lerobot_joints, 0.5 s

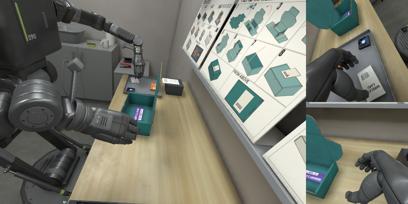R joints 1 64 -5 121 68 -49 49, 418 -260 992, 7 61 -79, 99 -10 0, 65, tips 15 7 124, 21 87 125, 4 87 125, -13 87 122, -27 89 109. L joints 54 71 -71 82 120 -63 -82, 409 392 883, 0 0 -100, -22 97 0, 69, tips 15 -6 125, 21 -91 126, 4 -89 125, -12 -89 122, -26 -87 110. Torso joints 359. Base. Camera 478 -584 1303, 7 83 -55, 99 0 13
{"right_j1.pos": 0.9, "right_j2.pos": 63.6, "right_j3.pos": -5.1, "right_j4.pos": 121.3, "right_j5.pos": 67.9, "right_j6.pos": -48.8, "right_j7.pos": 48.6, "right_grip.pos": 68, "right_thumb_x.pos": 15.3, "right_thumb_y.pos": 6.9, "right_thumb_z.pos": 124.0, "right_index_x.pos": 21.4, "right_index_y.pos": 87.1, "right_index_z.pos": 125.5, "right_middle_x.pos": 4.0, "right_middle_y.pos": 86.8, "right_middle_z.pos": 125.3, "right_ring_x.pos": -12.8, "right_ring_y.pos": 87.3, "right_ring_z.pos": 121.5, "right_little_x.pos": -27.3, "right_little_y.pos": 89.2, "right_little_z.pos": 109.2, "left_j1.pos": 53.7, "left_j2.pos": 71.4, "left_j3.pos": -71.1, "left_j4.pos": 81.9, "left_j5.pos": 119.6, "left_j6.pos": -62.6, "left_j7.pos": -82.3, "left_grip.pos": 72, "left_thumb_x.pos": 14.8, "left_thumb_y.pos": -5.5, "left_thumb_z.pos": 124.6, "left_index_x.pos": 20.9, "left_index_y.pos": -90.6, "left_index_z.pos": 125.8, "left_middle_x.pos": 3.8, "left_middle_y.pos": -89.3, "left_middle_z.pos": 125.4, "left_ring_x.pos": -12.3, "left_ring_y.pos": -89.3, "left_ring_z.pos": 121.9, "left_little_x.pos": -26.4, "left_little_y.pos": -87.0, "left_little_z.pos": 109.8, "t1.pos": 359.2, "forward.pos": 0.0, "left.pos": 0.0, "turn_left.pos": 0.0}

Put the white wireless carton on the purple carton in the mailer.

{"right_j1.pos": 0.9, "right_j2.pos": 63.7, "right_j3.pos": -5.0, "right_j4.pos": 121.3, "right_j5.pos": 67.9, "right_j6.pos": -48.8, "right_j7.pos": 48.6, "right_grip.pos": 68, "right_thumb_x.pos": 15.4, "right_thumb_y.pos": 7.0, "right_thumb_z.pos": 124.1, "right_index_x.pos": 21.4, "right_index_y.pos": 87.0, "right_index_z.pos": 125.5, "right_middle_x.pos": 4.1, "right_middle_y.pos": 86.4, "right_middle_z.pos": 125.2, "right_ring_x.pos": -12.7, "right_ring_y.pos": 86.9, "right_ring_z.pos": 121.4, "right_little_x.pos": -27.3, "right_little_y.pos": 89.1, "right_little_z.pos": 109.3, "left_j1.pos": 53.7, "left_j2.pos": 67.5, "left_j3.pos": -74.9, "left_j4.pos": 76.7, "left_j5.pos": 121.0, "left_j6.pos": -59.7, "left_j7.pos": -85.6, "left_grip.pos": 70, "left_thumb_x.pos": 14.9, "left_thumb_y.pos": -5.5, "left_thumb_z.pos": 124.4, "left_index_x.pos": 20.9, "left_index_y.pos": -88.6, "left_index_z.pos": 125.7, "left_middle_x.pos": 3.8, "left_middle_y.pos": -88.7, "left_middle_z.pos": 125.4, "left_ring_x.pos": -12.3, "left_ring_y.pos": -89.0, "left_ring_z.pos": 121.9, "left_little_x.pos": -27.4, "left_little_y.pos": -90.3, "left_little_z.pos": 108.4, "t1.pos": 358.7, "forward.pos": -0.2, "left.pos": -0.2, "turn_left.pos": 0.0}
